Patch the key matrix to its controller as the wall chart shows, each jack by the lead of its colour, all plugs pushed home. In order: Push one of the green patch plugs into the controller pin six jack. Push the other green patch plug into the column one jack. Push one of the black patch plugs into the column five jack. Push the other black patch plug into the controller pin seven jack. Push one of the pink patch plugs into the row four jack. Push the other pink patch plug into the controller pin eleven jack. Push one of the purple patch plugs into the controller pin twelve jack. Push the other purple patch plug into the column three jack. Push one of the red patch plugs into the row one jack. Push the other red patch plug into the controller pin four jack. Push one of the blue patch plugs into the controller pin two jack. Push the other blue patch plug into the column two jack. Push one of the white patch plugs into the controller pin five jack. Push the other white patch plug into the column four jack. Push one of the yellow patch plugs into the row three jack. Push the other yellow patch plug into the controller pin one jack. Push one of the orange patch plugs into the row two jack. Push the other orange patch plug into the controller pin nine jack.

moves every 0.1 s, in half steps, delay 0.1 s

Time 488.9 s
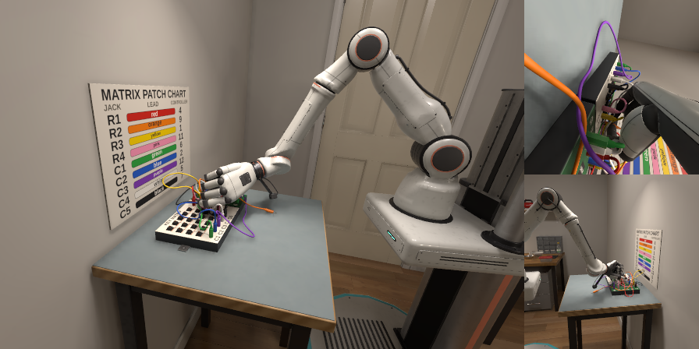C520 R458589425411543515481493402000t522553655i526576659m509564589r486562579l469559572e570470433

Ri506474481
hold
hold
R503502501
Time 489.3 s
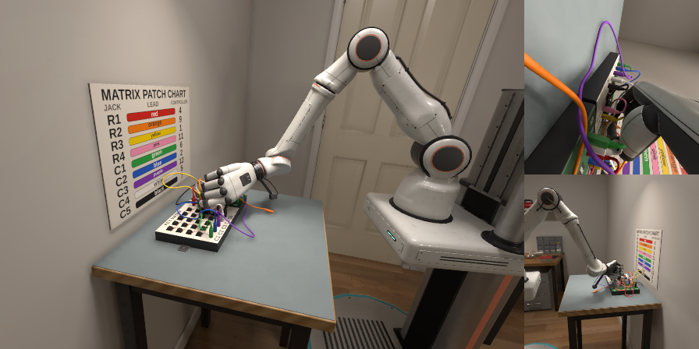C520 R458589425411542515481493402000t522553655i526576659m509564589r486562579l469559572e570470433

R503506501
R504510500
R504510500
R503508501499500498500
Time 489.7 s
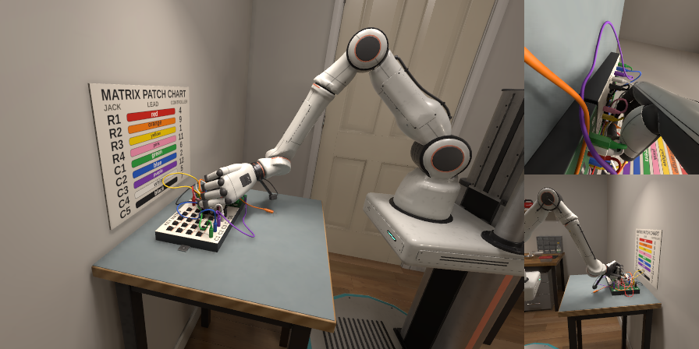C520 R459589425411542515481493402000t522553655i526576659m509564589r486562579l469559572e570471433

hold
hold
hold
hold
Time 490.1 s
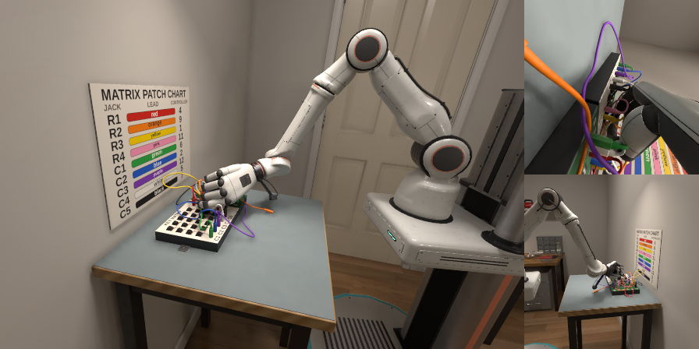C520 R458590425411543514481493402000t522553655i526576659m509564589r486562579l469559572e570471433

R503502501t506526485i506474482r500499500
R503500501t505517497i503484495m500500503r500499502l501499502
R503500501501500502500t502491514i498511512m500499506r500497508l501497507
Rt500472519i495534518m500498513r500495510l501498508
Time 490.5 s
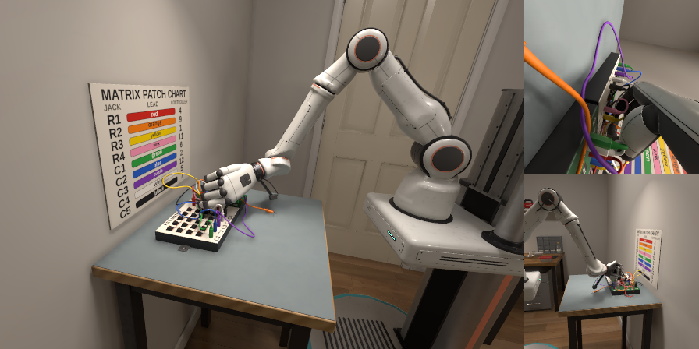C520 R459589425411543514481493402000t523554658i528576661m509564590r486561581l469559573e570471433

R498504501t498463517i495538515m500500511r500497510l501498509
Rt499467508i495533506m499500512r500499506
Rt501474503i497519501m499500510r500500503l501499504
Rt502492501i500494500m500499502r500501501l500500501
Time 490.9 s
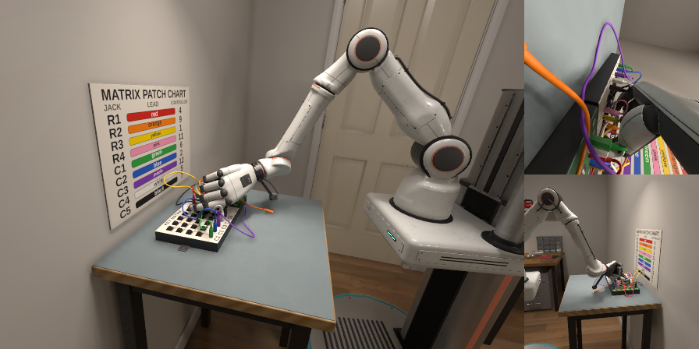C520 R459589425411543515481493402049t521520677i520620678m508562607r486557592l470556584e570471433

R501494502t502516498i503470496m501499496r500501497l500501497
R502486503t503534494i505454491r500500496l501501496
R504476503t502532493i504469484m500500495r500500496
R504466500t499484502i498523503m499501502r500500503l500500503
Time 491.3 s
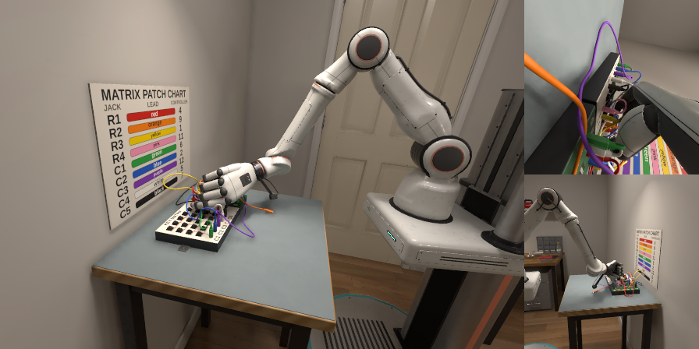C520 R459588425411543515480493402006t523544673i524582672m509561603r486557589l470557581e572469433

R507462501500500496500t498470505r500500503l500500502
R510466501500498488500t498472504i497529508r500500503l500500503
R508474502504496479500t499491500i499508501m500500501r500500502l500499502
R505482504506494469500
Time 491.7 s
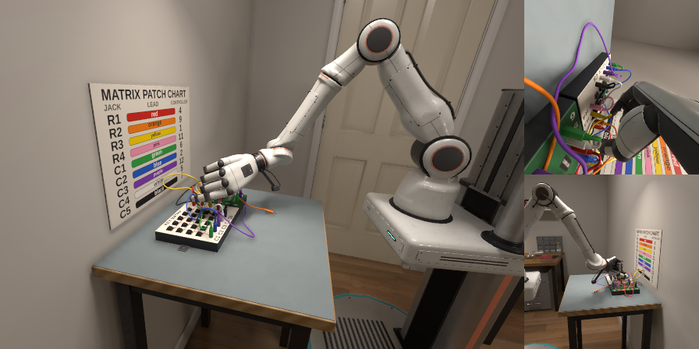C520 R460581425415550514482496402046t521519677i521613677m508562605r486557593l470556584e578463431

R501484506507494464500
R502484508507496464500l501500500
R501484506507498464500
R501484506509498463500
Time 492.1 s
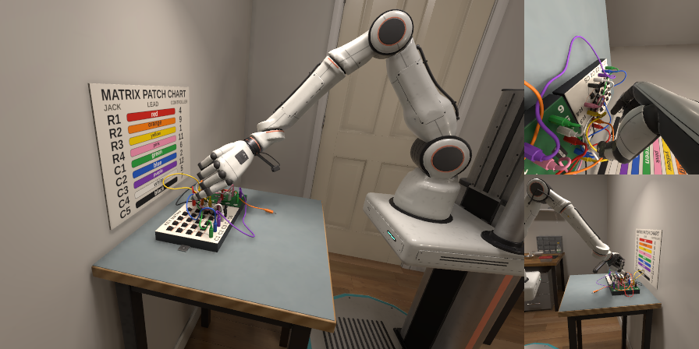C520 R461579426428568514485505401047t521519676i521613677m508562605r486557594l470556585e581460429

R501484506510500465500
R503488505508500466500
R505488504509500463500
R503490505509502463500
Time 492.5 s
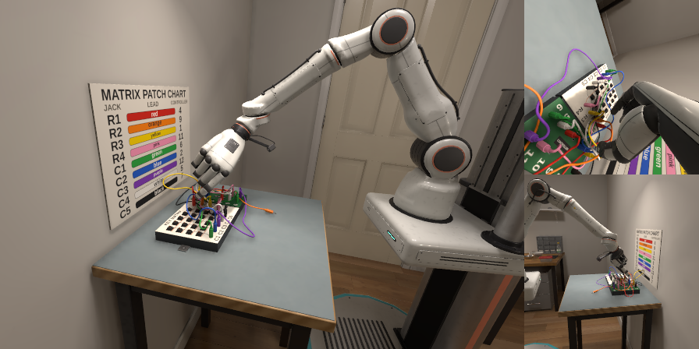C520 R463577428451585520490517402047t521519676i521613677m508562605r486557594l470556585e579462427

R503490505510504465500
R503492505511504466500
R503502505508502473500
R505516504505500481500
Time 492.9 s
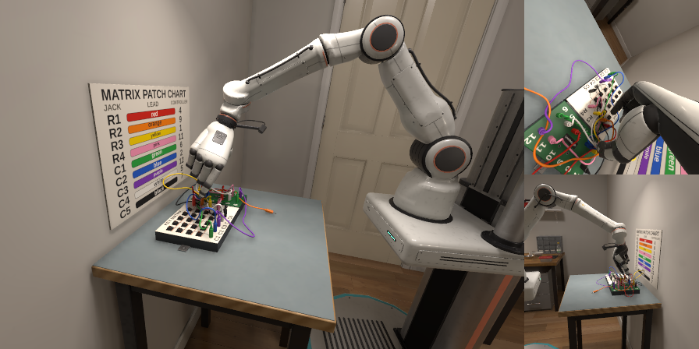C520 R464576430472592526492525404047t521519676i521613677m508562605r486557594l470556585e571468426

R506526503504498491500
R506530503502496499500
R508530502500492500500
R508528502500492500500
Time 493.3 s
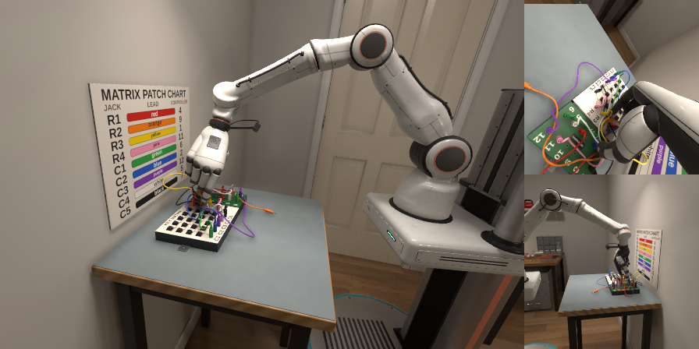C520 R465583431477593528497528404047t521519676i521613677m508562605r486557594l470556585e568471427

R504522500
R500516500498504501500i500499500
R496508500498518501500t501501500
R490504503500530500500
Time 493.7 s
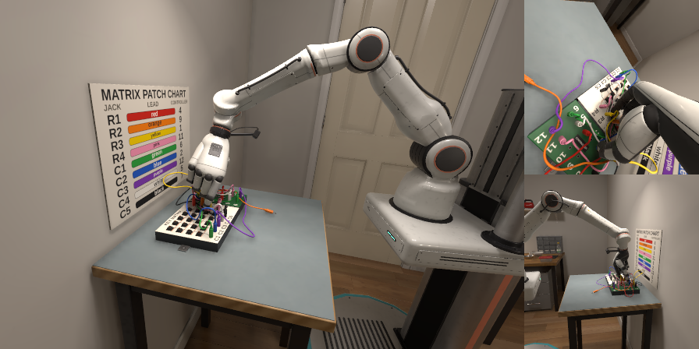C520 R465587430477593527496527404046t521519676i521612677m508562605r486557594l470556585e567472427

R485500502501534502500i500501501
R484500500501530502500
R488496500501522502500
R493492499501514502500i500503500
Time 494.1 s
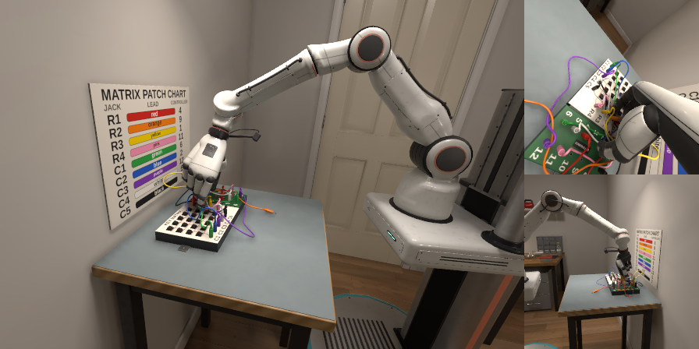C520 R462587431485594532473527408045t522520676i522611678m508562605r486557594l470556585e567472426

R497488499501504502500
R500482500t499500501i500502500
R506474499500492500500
R511470499500486500500
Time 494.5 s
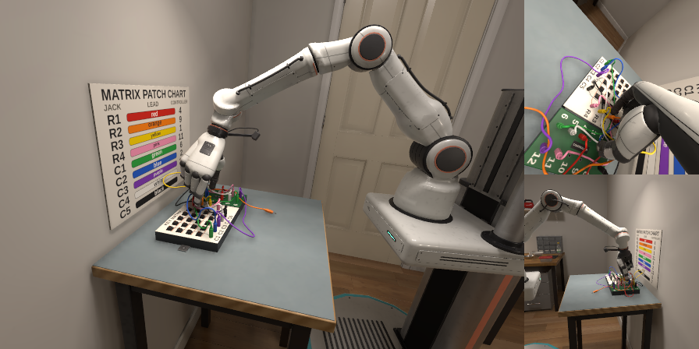C520 R462584431485593532472527408046t522520677i522614678m508562605r486557594l470556585e569470425

R511472499500486500500i500499500
R510476497500488500500t500500499
R508486498
R504496500
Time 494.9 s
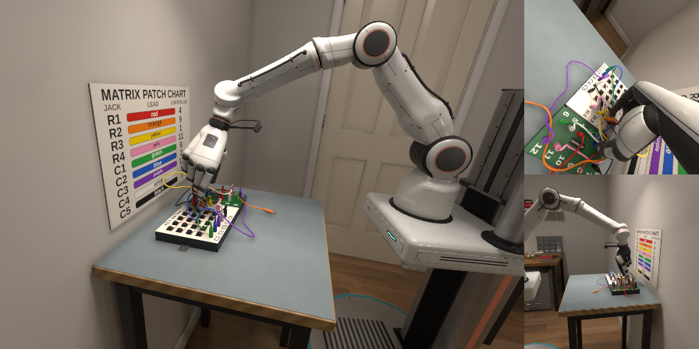C520 R464578430481593531481527406046t521520676i522613678m508562605r486557594l470556585e571468425

hold
hold
R505508502
R509520504
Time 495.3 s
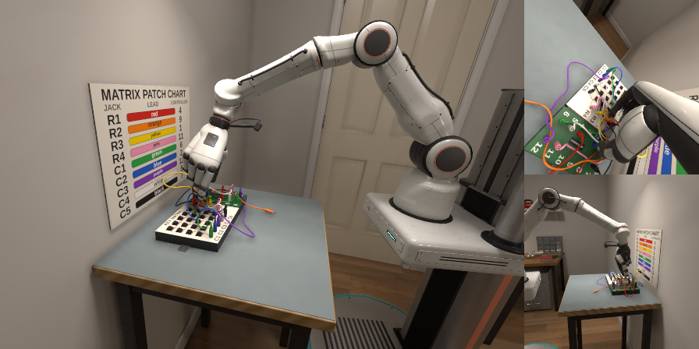C520 R464579430481593531481527406046t521520676i522613678m508562605r486557594l470556585e570469425

R510526506
R508524510
R507518512
R507512512
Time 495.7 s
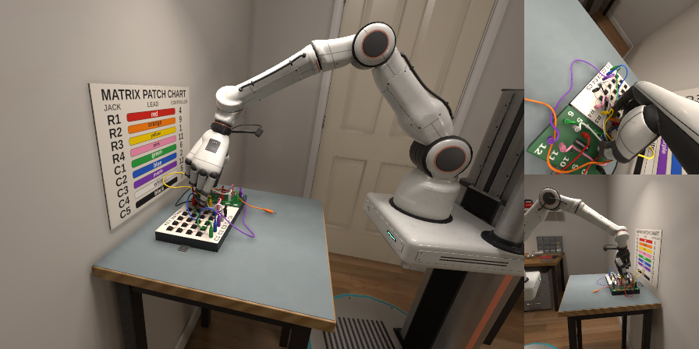C520 R465585432482593531481527406046t521520676i522613678m508562605r486557594l470556585e569470426

R505508509
R503508505
R504508503
R503506501
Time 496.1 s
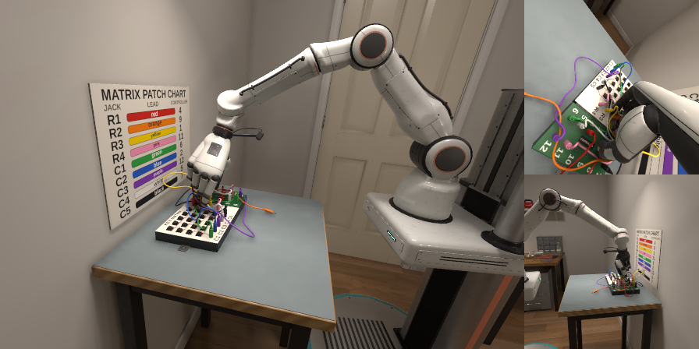C520 R466587433481593530481527406046t521520676i521614678m508562605r486557594l470556585e569470427

R501506497502498499500i500499499
R501506493
R500504491502504499500
R499502489502508499500
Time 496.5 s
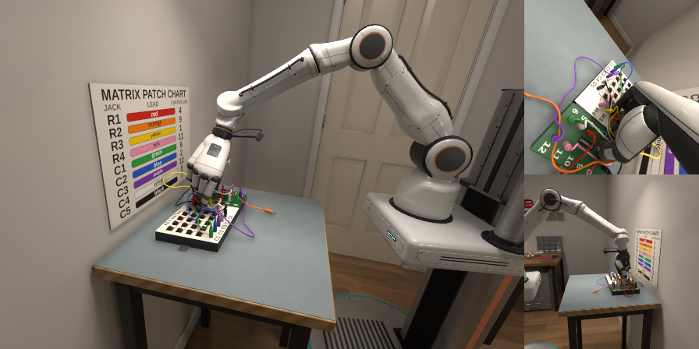C520 R465587432482593531480527406044t521520676i521610677m508562605r486557594l470556585e569470426

R495502491500510500500i500503501
R492500493500512500500i500504501
R492498498500510500500i500505501
R495494498503506501500i500505501
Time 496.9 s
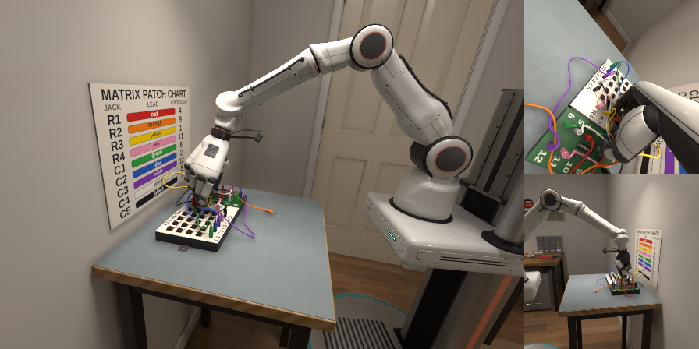C520 R464587431484594532473527407045t521520676i522611677m508562605r486557594l470556585e568471426

R497488499i500505501
R499484498500500500500
R502476499500494500500i500499499
R504470500500490500500i500498499
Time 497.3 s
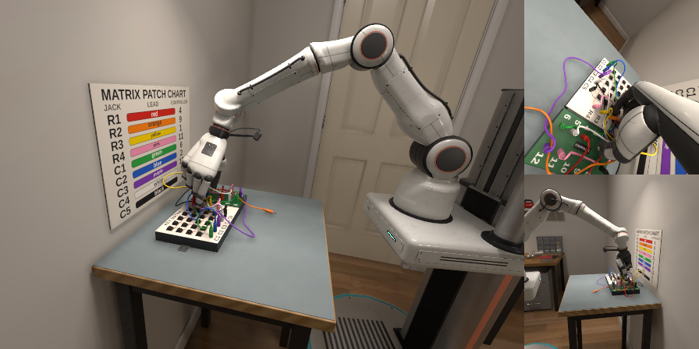C520 R463585431485593532473528408047t521520676i522615678m508562605r486557594l470556585e569470425

R505468497500488500500
R504470500500488500500
R503482501500492500500
hold
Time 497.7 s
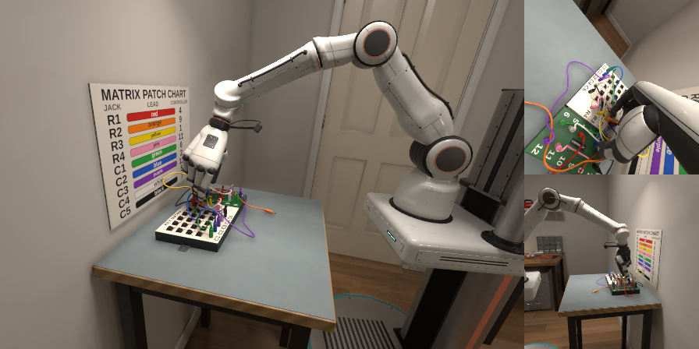C520 R464578430481593531481528406046t521520676i522613677m508562605r486557594l470556585e570468425

hold
hold
R503498496497498506500t501501499i500497495
R504496495495496516500t501505492i501491484
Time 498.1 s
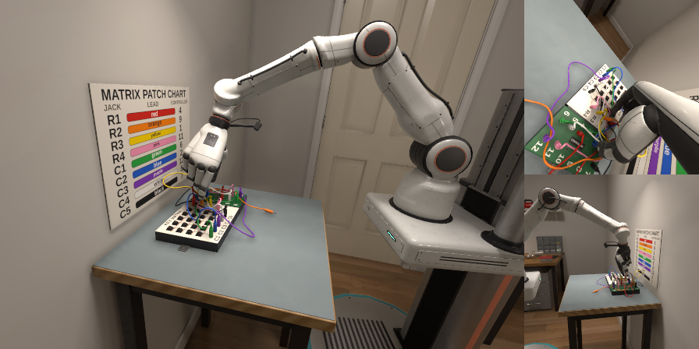C520 R463578430481593531482527406046t521520676i522613677m508562605r486557594l470556585e571468425

R506494494495494524500t501510483i501488480
R505494493493494529500t500507484i501490486
R507496492491494533500i502490494
R507496492492494534500t501506494i501491499
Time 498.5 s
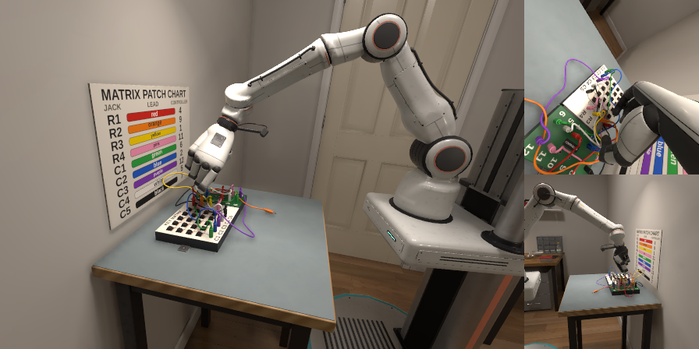C520 R463578428462589525481519404029t523530660i523599657m508562605r486557594l470556585e578462426

R506496494492496534500t502511496i502488500
R508498493492496534500t502511497i501495500
R507498492492496534500t501507499i500495500
R504498491493496533500t501506500
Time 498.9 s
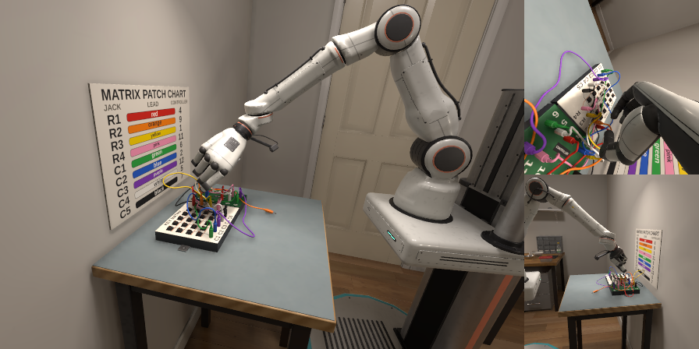C520 R463576425437576518480507402012t524541655i525588657m509562605r486557594l470556585e584458427

R503500494494498531500t500498499i500497499
R502506495495498528500t500506496i502489495m500500498r500500497l500500498
R499512498498498522500t500502500i500499500m500500501r499500500l500499500
R498516501503500517500t500504501r500500501l500500501
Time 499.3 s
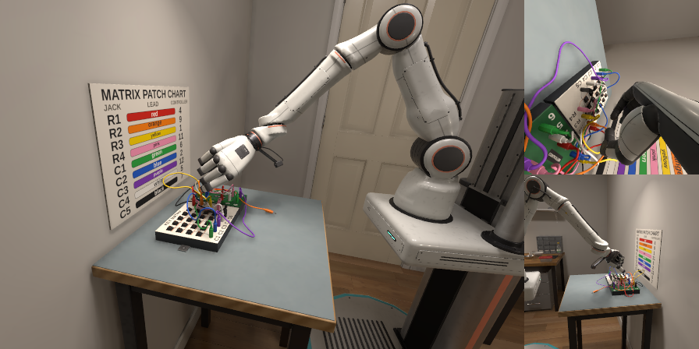C520 R462577424423562515481500402004t524546653i526581654m509561604r486557592l470555583e583459428

R498516501503500514500t500503500i500499500m500501500r500500501l501500500
R497518499502500512500t500502500i500501500m500501500r500500501l501500500
R497520502501500511500
R492518502t500500501m500500501
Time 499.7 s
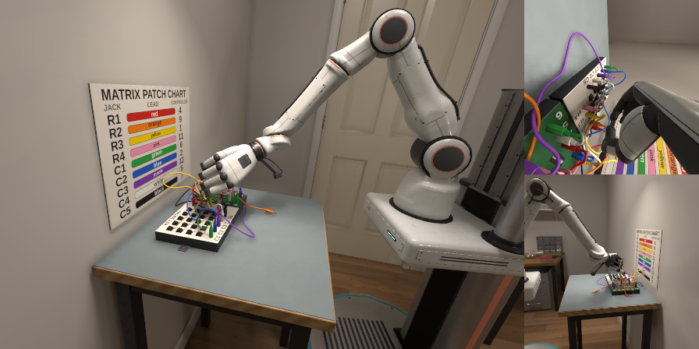C520 R461581424418554517480500402004t525548654i526584656m509562605r486557594l470555584e580462429

R490518503502500503500
R488516502
R494512501
R497506502
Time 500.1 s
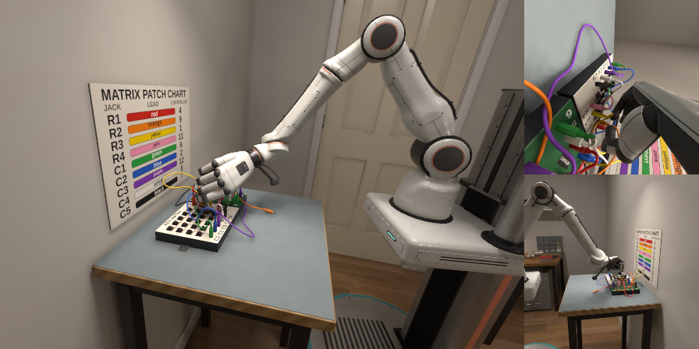C520 R458585425417553517480500402004t525548654i526585656m509562605r486557594l470555584e576465430

hold
R500500500
hold
hold
Rt500503500i500498500
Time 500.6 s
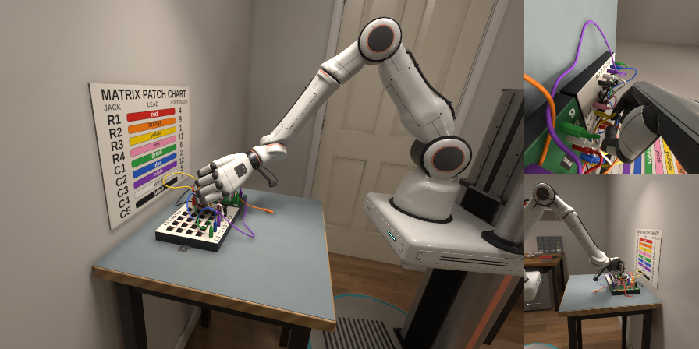C520 R457585425417553517480500402004t525548654i526585656m509562605r486557594l470555584e575465430

Rt500505500i500496500
Rt500505500i500496500
Rt500504500i501495500
Rt500503500i501495500
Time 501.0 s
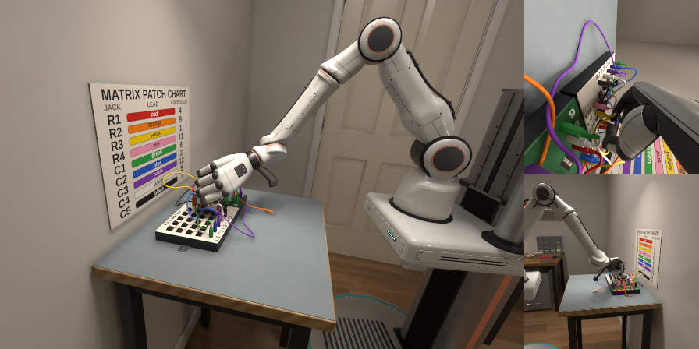C520 R457585425417553517480500402000t525553655i526581656m509562605r486557594l470555584e575465430

Rt500503500
Rt500503500i500495500
Rt500502498i500497498r500500499
Rt502512493i502488493m500500497r500501497l500501497
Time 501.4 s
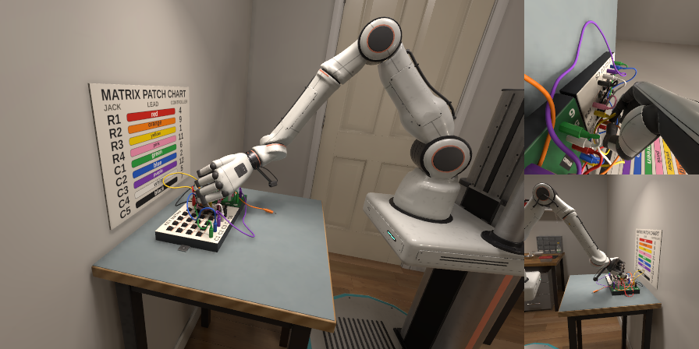C520 R458585425417553517480500402000t524554655i526578657m509562605r486557593l470555584e575465430

Rt503521488i504480487m500500495r500500496l501500496
Rt504524486i505478485r500500496l501501496
Rt504525486i505477485m500500495r500500496l501501496
R503502501i505476484m500500496r500500496l501501496
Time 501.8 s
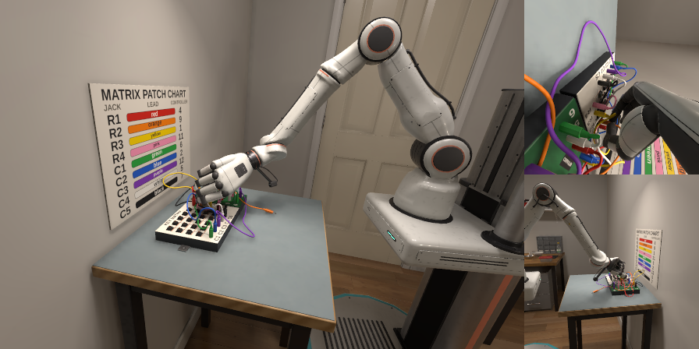C520 R457585425417553517480500402000t524555655i526578657m509562600r486557589l470556580e575465430

R503504501m500500496r500501496l500501497
R503506498499500498500i506475483m500500496r500501496l500501497
R503508498m500500496r500501496l500501497
R504510500m500500496r499501496l500501497
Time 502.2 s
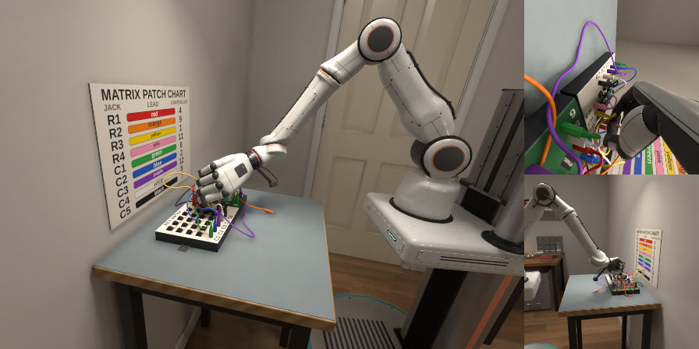C520 R458586425417553517480500402000t524556654i526579658m509562594r486558584l470558575e575465430

Rm500500496l500501497
Ri506474482m500501497r499502498
R502508499
hold
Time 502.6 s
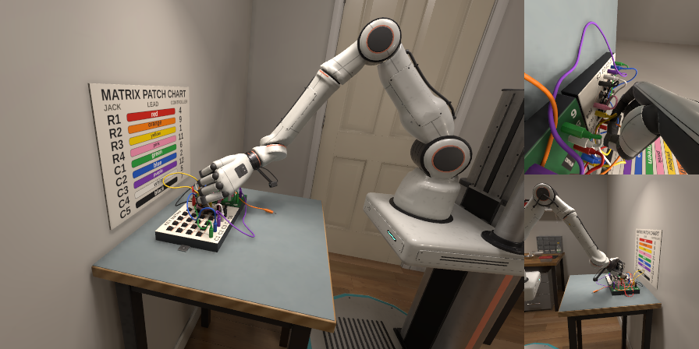C520 R458586425417553517480500402000t524557653i526579659m509563590r486559580l469559573e575466430

Rm500501499r500502499l500501500
hold
hold
hold
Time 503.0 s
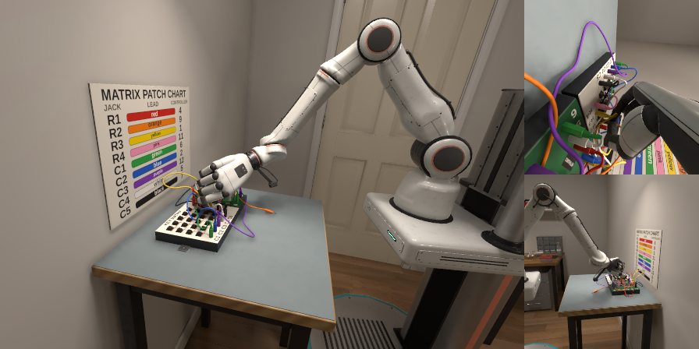C520 R458586425417553517480500402000t524557653i526579659m509564589r486561580l469560572e575466430

hold
hold
hold
hold
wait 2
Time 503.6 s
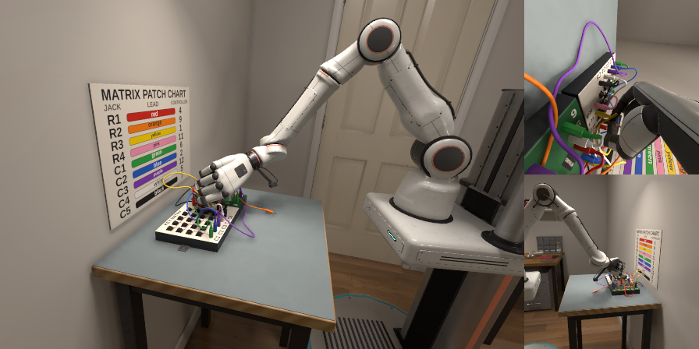C520 R458586425417553517480500402000t524557653i526579659m509564589r486561580l469560572e575466430

R503508501
hold
R504510503
hold
hold
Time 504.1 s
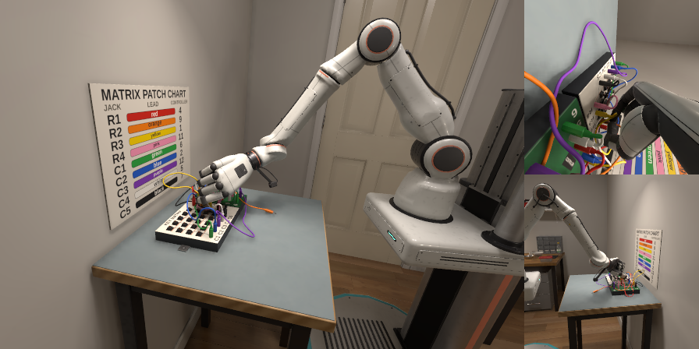C520 R458586425417553517481500402000t524557653i526579659m509564589r486561580l469560572e575466431

hold
R503510501
R503512501
R504512500
R504512500
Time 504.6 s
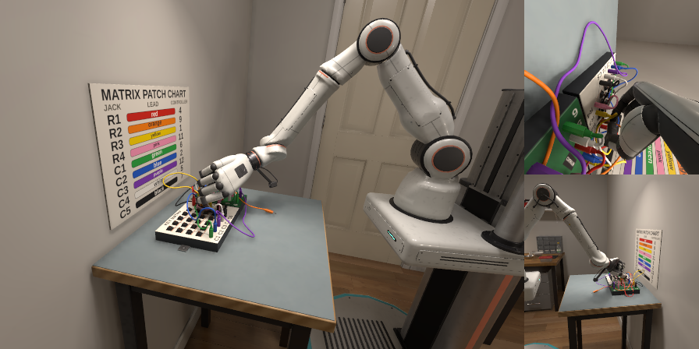C520 R458586425417553517481500402000t524557653i526579659m509564589r486561580l469560572e575466431

hold
hold
hold
hold
hold
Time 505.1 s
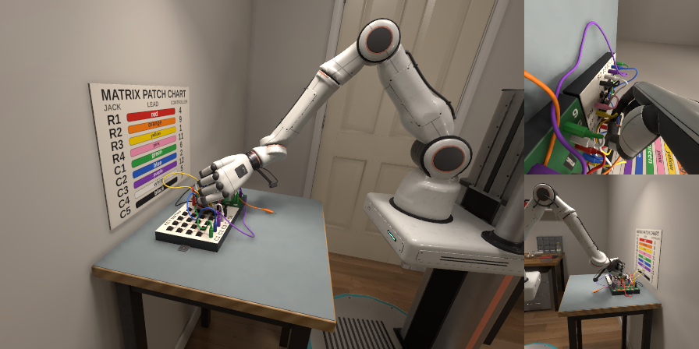C520 R458586425417553517481500402000t524557653i526579659m509564589r486561580l469560572e575466431

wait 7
R503514501
R503518501
R505522502499500498500
R505526502
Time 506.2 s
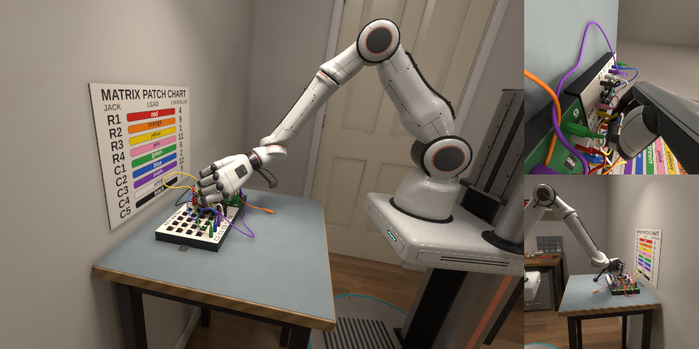C520 R458587425417553516481500402000t523557653i526579659m509564589r486561580l469560572e574466431

hold
hold
hold
hold
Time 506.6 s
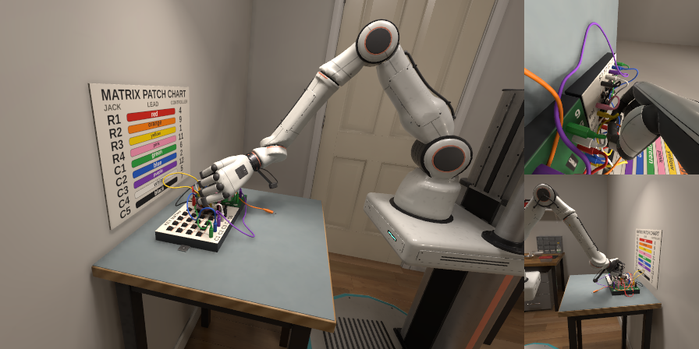C520 R458587425417553516481499402000t523557653i526579659m509564589r486561580l469560572e574467431

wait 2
R499514503
R497504502503500501500t504517495i504479490m500499502r500500501l501499501
R497500502t503495513i499501508m500499508r500498506l501498505
R497500502t497472521i497524517m500498512r500497511l501498507
R495500503t493464518i495536517m499499513r500498506l501497509
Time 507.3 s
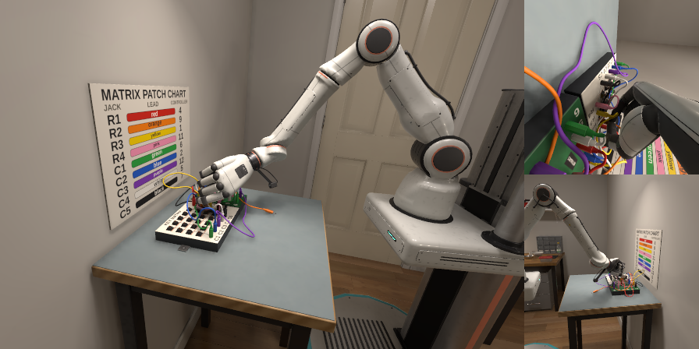C520 R458586425417553516481500402000t525555661i525578663m509563594r486559584l469558576e575466431

R497494502t496467510i497531509r500500503
R503480501t500486503i499513502m500500504r500500503l501498504
R504468500t502497501i500502501l500500502
R509464500499500498500t501495500i500494498r500499504
